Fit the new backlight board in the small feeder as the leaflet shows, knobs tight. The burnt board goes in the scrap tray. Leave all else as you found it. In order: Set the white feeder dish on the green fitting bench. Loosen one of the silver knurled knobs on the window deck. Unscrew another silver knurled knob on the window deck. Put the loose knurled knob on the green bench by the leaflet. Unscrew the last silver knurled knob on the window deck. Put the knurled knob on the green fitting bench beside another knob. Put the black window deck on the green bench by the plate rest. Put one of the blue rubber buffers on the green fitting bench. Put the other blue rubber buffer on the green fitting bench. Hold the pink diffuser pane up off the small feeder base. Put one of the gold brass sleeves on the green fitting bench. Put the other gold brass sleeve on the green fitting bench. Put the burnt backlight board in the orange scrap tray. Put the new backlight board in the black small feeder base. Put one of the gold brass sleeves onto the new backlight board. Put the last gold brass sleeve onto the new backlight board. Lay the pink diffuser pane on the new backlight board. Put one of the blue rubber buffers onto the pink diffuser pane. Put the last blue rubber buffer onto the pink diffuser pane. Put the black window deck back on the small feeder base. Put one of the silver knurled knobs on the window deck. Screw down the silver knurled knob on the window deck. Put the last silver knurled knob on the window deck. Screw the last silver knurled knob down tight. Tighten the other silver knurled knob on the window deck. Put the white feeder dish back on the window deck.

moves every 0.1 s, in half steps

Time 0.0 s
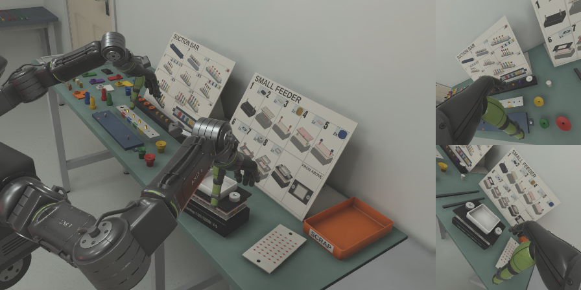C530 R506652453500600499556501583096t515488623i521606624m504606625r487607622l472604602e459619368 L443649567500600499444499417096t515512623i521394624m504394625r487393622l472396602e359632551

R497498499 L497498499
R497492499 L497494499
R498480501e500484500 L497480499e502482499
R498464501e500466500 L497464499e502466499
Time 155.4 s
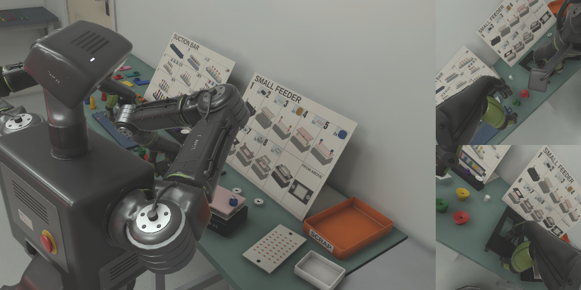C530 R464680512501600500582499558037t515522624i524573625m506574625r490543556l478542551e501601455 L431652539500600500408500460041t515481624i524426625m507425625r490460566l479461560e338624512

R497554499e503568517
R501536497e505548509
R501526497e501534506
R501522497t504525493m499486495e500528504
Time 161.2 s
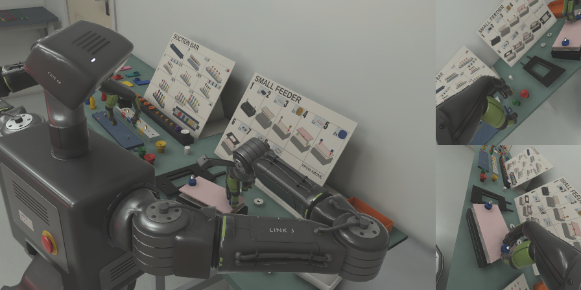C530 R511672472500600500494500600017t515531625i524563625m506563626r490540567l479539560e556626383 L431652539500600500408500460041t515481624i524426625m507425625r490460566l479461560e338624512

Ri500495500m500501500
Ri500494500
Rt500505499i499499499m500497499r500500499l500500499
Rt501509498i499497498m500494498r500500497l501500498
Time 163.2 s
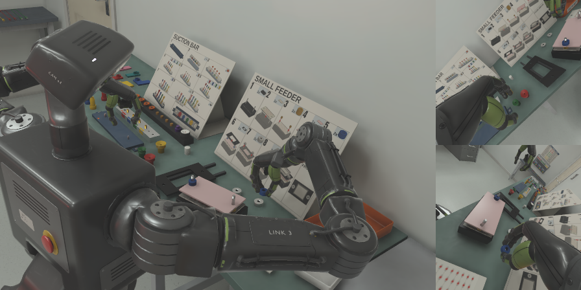C530 R531670481499600500431499572014t515532624i524560625m506561625r490542557l478541551e555635392 L431652539500600500408500460041t515481624i524426625m507425625r490460566l479461560e338624512

R511584503501490497500e493536504
R504566500
R502548499502498499500
R499534498
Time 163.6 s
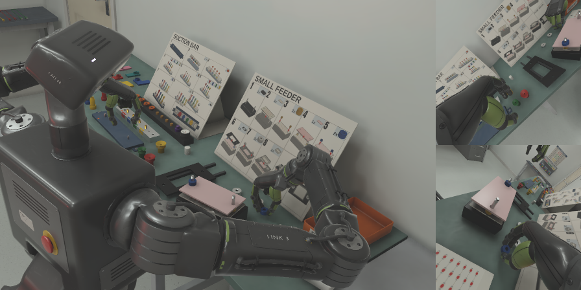C530 R534688481500600500425500567014t515532624i524560625m506561625r490543556l478542551e553642393 L431652539500600500408500460041t515481624i524426625m507425625r490460566l479461560e338624512

R499522498
hold
hold
hold
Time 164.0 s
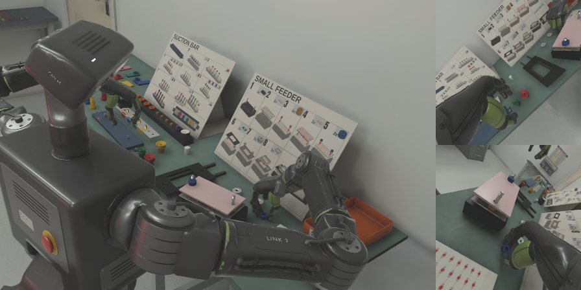C530 R533691481500600500425500566014t515532624i524560625m506561625r490543556l478542551e553643393 L431652539500600500408500460041t515481624i524426625m507425625r490460566l479461560e338624512

Rt500506498i499497499m500497498
Rt500501500i500499500m500499500
R501496497t500498500i500502500m500502500
Rt500496500i500504500m500504500
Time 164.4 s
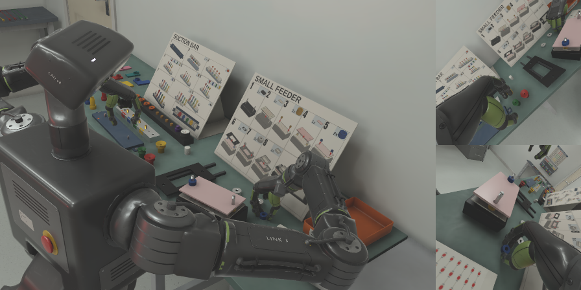C530 R533691481500600500425500567015t515531624i524561625m506561625r490543556l478542551e553643393 L431652539500600500408500460041t515481624i524426625m507425625r490460566l479461560e338624512

Rt500492500i500509500m500509500r500499501l500499501
Rt500491500i500510500m500510500r500497503
Rt500495500i500506500m500506500r500498506l501498505
Rl500499504
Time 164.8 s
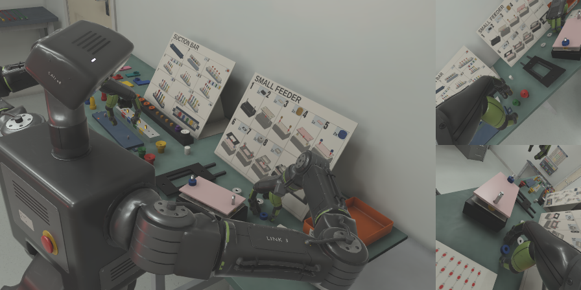C530 R534691481500600500425500567034t515522624i524571625m506571625r490540559l478540553e553643393 L431652539500600500408500460041t515481624i524426625m507425625r490460566l479461560e338624512

R499492498r500500503
R499478498r500500502l500500502
R499458498r500500502
R499432498r500500502
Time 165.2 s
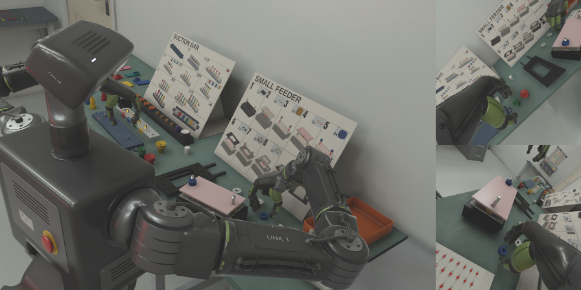C530 R533688481500600500425500567034t515522624i524571625m506572625r490540563l478540556e553642393 L431652539500600500408500460041t515481624i524426625m507425625r490460566l479461560e338624512

R494412499500504500500r500500502l500500502e507460507
R483398499500508500500r500500502e507452507
R466400502498514501500e505450509
R442416510498526501500l501499501
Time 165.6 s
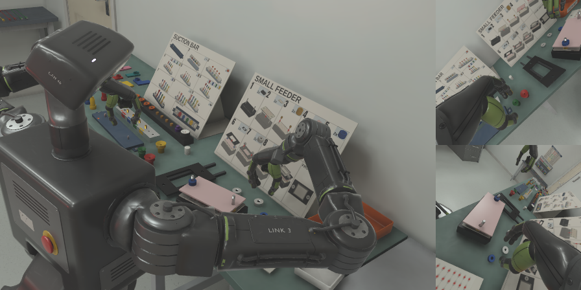C530 R530666482500600500430500571034t515522624i524571625m506572625r490540566l478540559e555632394 L431652539500600500408500460041t515481624i524426625m507425625r490460566l479461560e338624512

R418442515500536500500
R401470519500544500500
R392490520501548502500
R390498521501550502500
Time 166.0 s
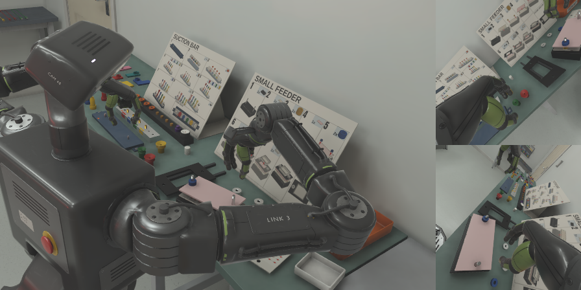C530 R510659487500600500454500589034t515522624i524571625m506572625r490540566l479539559e554626399 L431652539500600500408500460041t515481624i524426625m507425625r490460566l479461560e338624512

R392500520501550502500
R399502520501548502500
R413504516500542500500
R439508512500530500500
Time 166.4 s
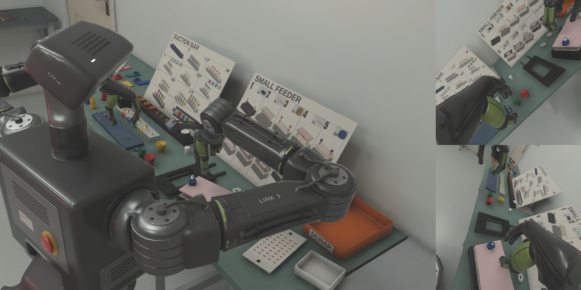C530 R489659491501600500487500599034t515522624i524571625m506572625r490540566l479539559e549621416 L431652539500600500408500460041t515481624i524426625m507425625r490460566l479461560e338624512

R465508505501518502500
R486504499
hold
hold
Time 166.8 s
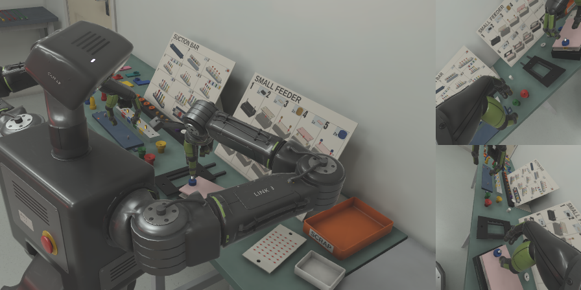C530 R484661492500600501495499600034t515522624i524571625m506572625r490540566l479539559e546620421 L431652539500600500408500460041t515481624i524426625m507425625r490460566l479461560e338624512

hold
R501512497
R503526498
R503536498
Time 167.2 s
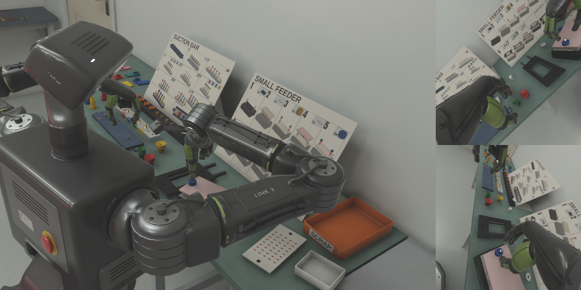C530 R484664492500600501494499600034t515522624i524571625m506572625r490540566l479539559e547622420 L431652539500600500408500460041t515481624i524426625m507425625r490460566l479461560e338624512

R502540496
R501536497
R501526497500500500500
R501514497
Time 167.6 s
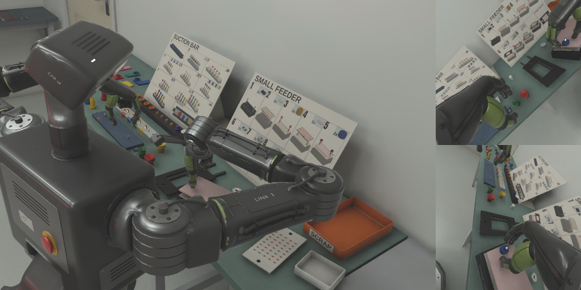C530 R484671492500600500494500600034t515522624i524571625m506572625r490540566l479539559e547627420 L431652539500600500408500460041t515481624i524426625m507425625r490460566l479461560e338624512

hold
hold
hold
Rt500505500i500495500m500495500
hold
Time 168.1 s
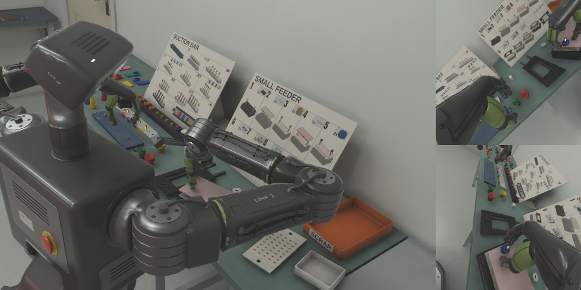C530 R484672492500600500494500600029t515525624i524568625m506569625r490540566l479539559e547628420 L431652539500600500408500460041t515481624i524426625m507425625r490460566l479461560e338624512

Ri500495500m500495500
Rt500504500i500495500m500495500
Rt500504500i500495500m500495500
Rt500504500i500495500m500495500
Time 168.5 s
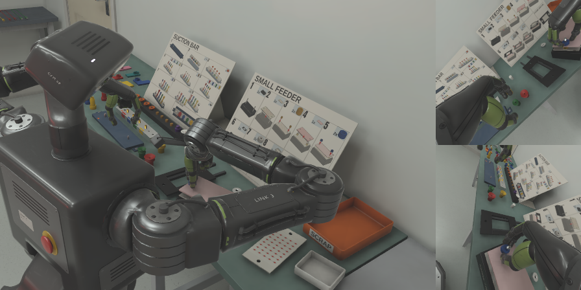C530 R484672492500600500494500600018t515530624i524562625m506563625r490540566l479539559e547628420 L431652539500600500408500460041t515481624i524426625m507425625r490460566l479461560e338624512

Rt500504500i500495500m500495500
Rt500501500i499500500m500500499
Rt500503499i499498499m500498499
Rt501508497i499496498m500496498r500500498l500501498
Rt501511497i499494498m500494498r500500497l501500497
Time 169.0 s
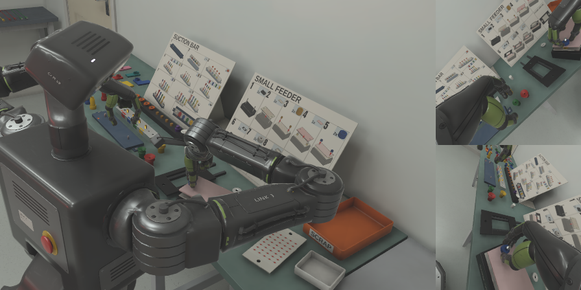C530 R484672492500600500494500600016t515531624i524561625m506562625r490540565l479539559e547628420 L431652539500600500408500460041t515481624i524426625m507425625r490460566l479461560e338624512

Rl501500497
Rr500500497l501500497
Rt500506499i500496499m499496499r500500497
R501488497r500500497l500500498
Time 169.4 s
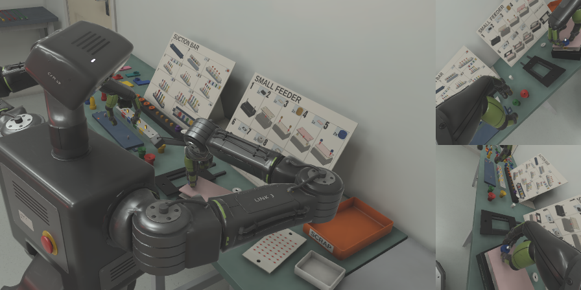C530 R484672492500600500494500600015t515532624i524561625m507562625r491540562l479539555e547628420 L431652539500600500408500460041t515481624i524426625m507425625r490460566l479461560e338624512

R501474497r500500497l500500498
R501460497t500506498i499496499m500496498e498470501 Le500498500
R502450496500498500500
R524448497500486500500t500507498r499501498l500501499
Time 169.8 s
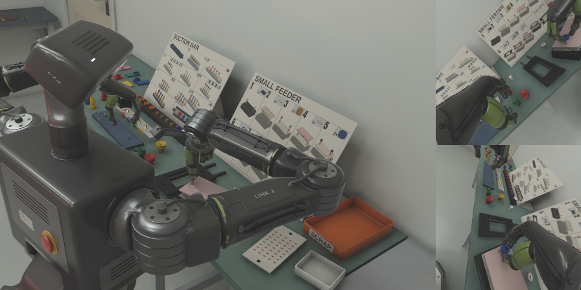C530 R484666492500600500494500600015t515531624i524561625m506561625r491540559l479539553e547622420 L431652539500600500408500460041t515481624i524426625m507425625r490460566l479461560e338624512

R560458494500466500500
R587472493500452500500i499496499l500501499
R602488491500444500500r500501499l500501499
R605500491501440502500t501509497m500495498
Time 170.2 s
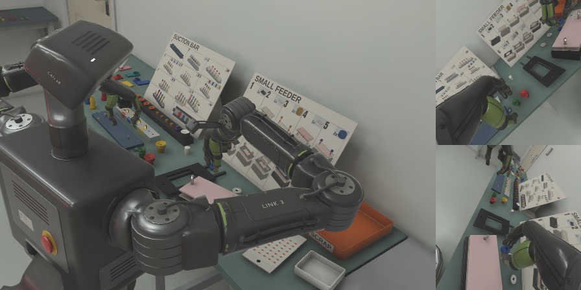C530 R498659491500600500468500595015t515531624i524561625m506561625r490540557l479540552e552623407 L431652539500600500408500460041t515481624i524426625m507425625r490460566l479461560e338624512

R605510494501438502500t501510497i499495498r500502499l500501499
R593534494502446499500
R570566495502458499500
R546590495502472499500r500501499
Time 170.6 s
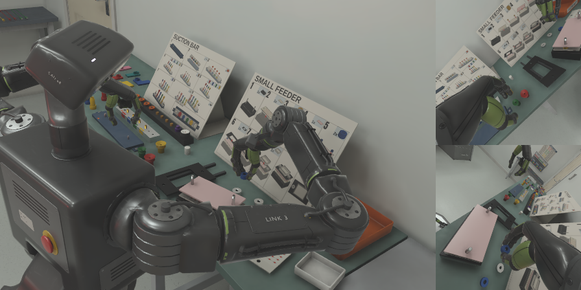C530 R520667490499600500431500572015t515531624i523560625m506561625r490542556l478542551e553632402 L431652539500600500408500460041t515481624i524426625m507425625r490460566l479461560e338624512

R526598496500484500500e495544496
R512590497t500508498i500496499e495536496
R503570498501498497500t500506499i500497500m500496499
R501550497
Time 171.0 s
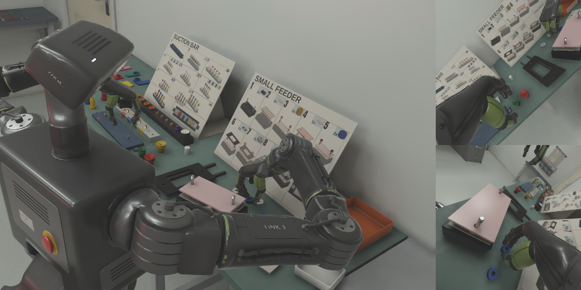C530 R524686490499600500426500567015t515531624i524560625m506561625r490543556l478542551e552640402 L431652539500600500408500460041t515481624i524426625m507425625r490460566l479461560e338624512

R502532499i499497499
R502520499t501507498
hold
hold
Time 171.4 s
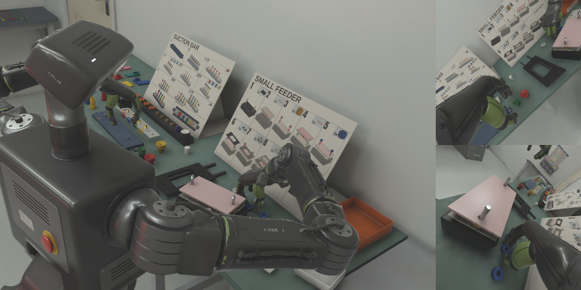C530 R524691490500600500426500567015t515531624i524560625m506561625r490543556l478542551e551643402 L431652539500600500408500460041t515481624i524426625m507425625r490460566l479461560e338624512

hold
Lt500501501i500498500
Lt500512502i500484499m500492500r500500504l500500501
Lt498531498i499465493m499473497r498493526l501501512
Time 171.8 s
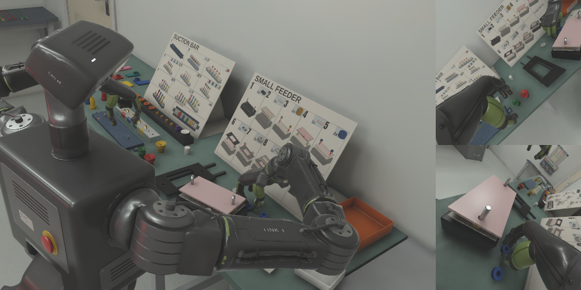C530 R524691490500600500426500567015t515531624i524560625m506561625r490543556l478542551e552643402 L431652539500600500408500460047t515485625i524421625m507423625r490460567l479461560e338624512

Lt499544489i498456487m498456490r496461547l497483538
Lt499541482i497463484m497459486r497427538l493442540
Lt500525484i498478487r499425513l488419513
Lt501511491i499491493m499486491r499448492l493434486
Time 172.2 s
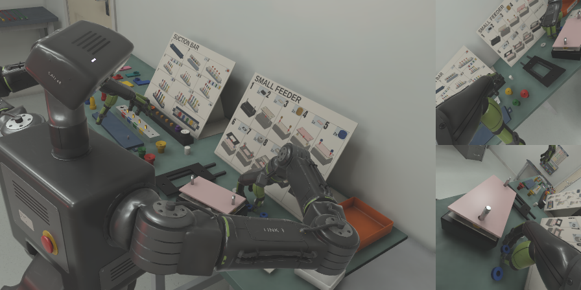C530 R524691490500600500426500567015t515531624i524560625m506561625r490543556l478542551e552643402 L431652539500600500408500460096t514530613i521373609m504376613r487394615l471406605e338624512

Li500497498l498469479
Lt501502497r500490494l501491490
Rt500504499i500498500m500498499 Lt501494506i500511509m500512510r500510509l503511510
Rt500501500i500499500m500499500 Lt500488509i500513510m500512510r500511509l503511511
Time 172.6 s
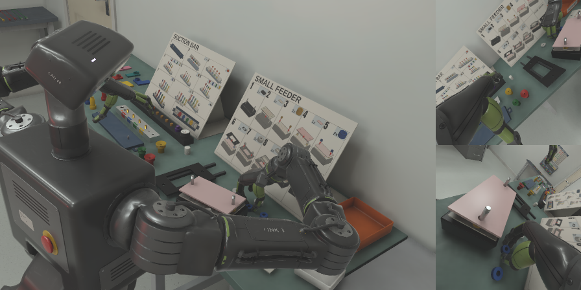C530 R524691490500600500426500567016t515531624i524561625m506561625r490543556l478542551e552643402 L431652539500600500408500460096t515535608i521372609m504372611r487373608l470380589e338624512

Rt500498500i500502500m500502500 Li500513510m500513510r500513509l502512510
Rt500496500i500504500m500504500 Lt500491505i500512508m500513508r500513508l501511507
Rt500491500i500510500m500510500r500499502l500499501 Lt500495503i500512507m500513506r500512507l500509506
Rt500493500i500509500m500509500r500498504l500499504 Lt500496502i500512506m500512504r500511504l500504503
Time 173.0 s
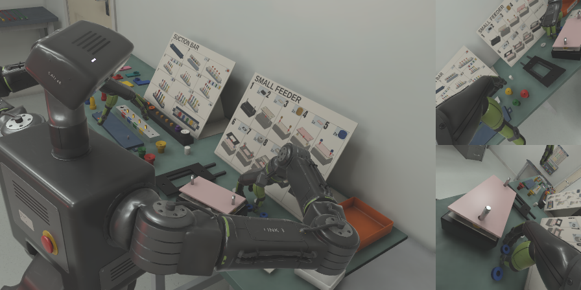C530 R524691490500600500426500567025t515526624i524565626m506566626r490543556l478541551e552643402 L431652539500600500408500460096t515522617i521390622m504390624r487391620l472396602e338624512

Rt500496500m500505500l500499503 Lt500497502i500505503m500505502r500506501
Rr500499506l501499505 Lt500494504i500503502m500504501r500503500l500501501
Rl500500503 Lt500492504i500503501m500502500
Rr500499504l500500503
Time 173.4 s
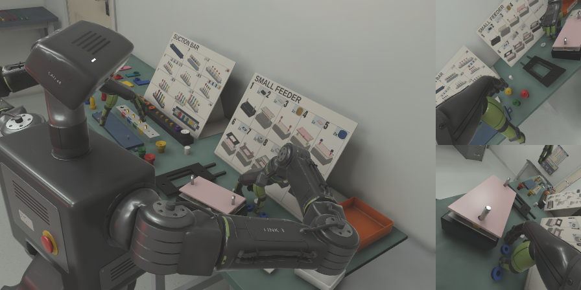C530 R524691490500600500426500567035t515522624i524571625m506571626r490541562l478540556e552643402 L431652539500600500408500460096t515517621i521396625m504397625r488397621l472397603e338624512

Rr500500502 Lt500494502
Rr500500502l500500502
R501490497 L505498492t500497501
R501476497l501499502 L514498484500498500500
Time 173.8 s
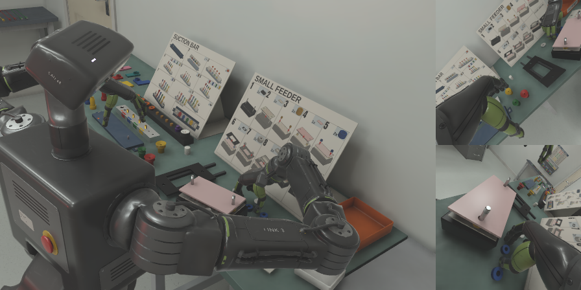C530 R524690490500600500426500567035t515522624i524571625m506571626r490540565l478540559e552642402 L431652539500600500408500460096t515510624i521398625m504398625r488397621l472398604e338624512

R501456497r500500501 L528498473500494500500
R500434496 L546496460500490500500
R502412492500502500500e508458497 L561496446499488498500
R504398488500504500500e509450495 L572498437499484498500
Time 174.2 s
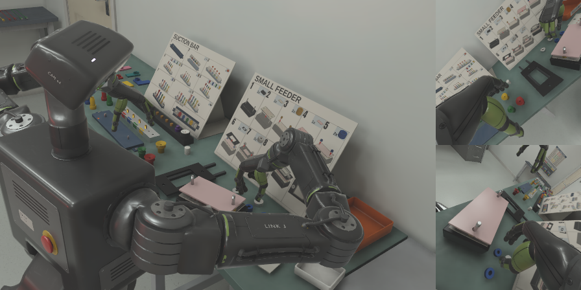C530 R524677489500600500426500567035t515522624i524571625m506571626r490540566l479539560e553637402 L440652531500600499411500454096t515509624i521398625m504398625r488397621l472398604e344622518

R508392479501508502500e509448485 L577498431499482498500e579468555
R514396466500516500500 L579498430499482498500
R524416448500526500500 L579496430499484498500
R534446425500538500500 L578496428498484497500
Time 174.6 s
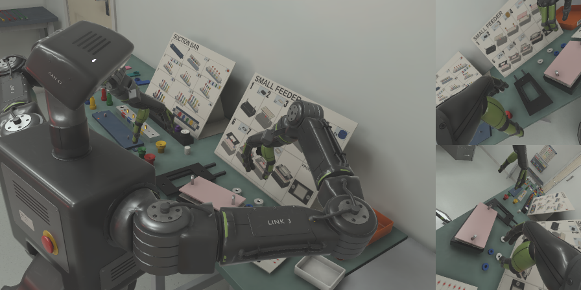C530 R527656483500600501435500576035t515522624i524571625m506571626r490540566l479539560e555627395 L457652517501600499418500443096t515509624i521398625m504398625r488397621l472398604e365615530

R544474407498548501500 L579496430498482497500
R548490400499552503500 L579498430499482498500
R548498400501554502500 L579498430499482498500e645462507
R547500401500554500500 L579498430499482498500e643462492
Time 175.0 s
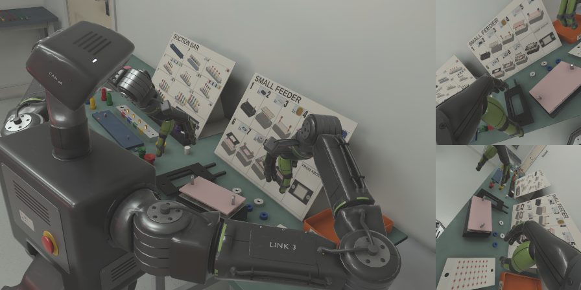C530 R536653465499600500463499593035t515522624i524571625m506571626r490540566l479539560e554625368 L473652504502600498424500434096t515509624i521398625m504398625r488397621l472398604e394607535

R545498402497552499500 L578498433500482496500e639470478
R545498402498552501500 L577500431500484496500e633480467
R544498404500550500500 L572504437499484498500e620484459
R541498411500548500500 L564516444499486498500e603496458
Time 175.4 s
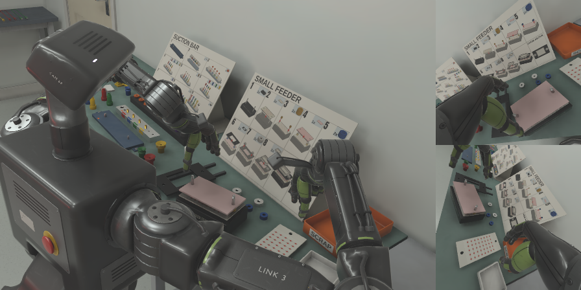C530 R548653441500600501506499600035t515522624i524571625m506571626r490540566l479539560e545624344 L492653487504600498435501424096t515509624i521398625m504398625r488397621l472398604e423602528

R532498426497540499500 L546526457499490498500e574506468
R522496449497528499500 L523532476499494498500
R512496469500518500500 L507526493
R503498486 L500512500
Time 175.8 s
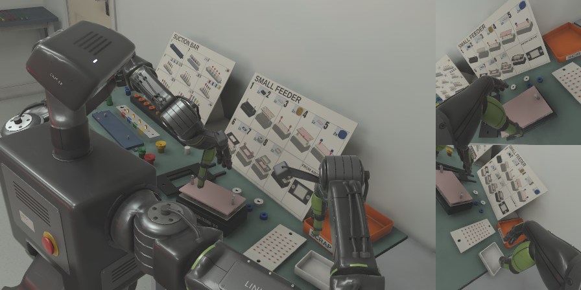C530 R553653429500600501528500596035t515522624i524571625m506571626r490540566l479539560e537623333 L499658481505600498439501421096t515509624i521398625m504398625r488397621l472398604e434604523

hold
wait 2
R498498501
hold
R497498502
